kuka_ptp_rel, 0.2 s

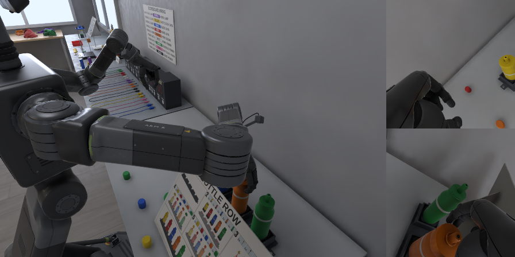R joints 83 56 -100 93 69 -108 155, 420 -417 185, 0 0 -100, -44 -90 0, 63, tips 14 7 124, 24 85 126, 7 86 125, -10 41 61, -22 40 54. L joints 57 31 -36 118 51 -102 31, 452 117 351, 0 0 -100, -91 42 0, 8, tips 15 -30 125, 15 -63 126, 6 -43 75, -10 -40 66, -22 -39 59. Torso joints 389. Base. Camera -47 -673 732, 57 60 -56, 72 -70 -1

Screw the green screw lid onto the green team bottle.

R: PTP_REL {A1 0.33, A2 0.09, A3 0.19, A4 0.20, A5 0.17, A6 -0.45, A7 -0.08}
R: GRIP(66.2)
R: SET_thumb({thumb_x 0.5, thumb_y -4.3, thumb_z 1.0})
R: SET_index({index_x -0.8, index_y 3.9, index_z -0.2})
R: SET_middle({middle_x 0.2, middle_y 2.0, middle_z -0.2})
R: SET_ring({ring_x 0.1, ring_y -1.7, ring_z 1.8})
R: SET_little({little_x 1.2, little_y -1.0, little_z 3.6})
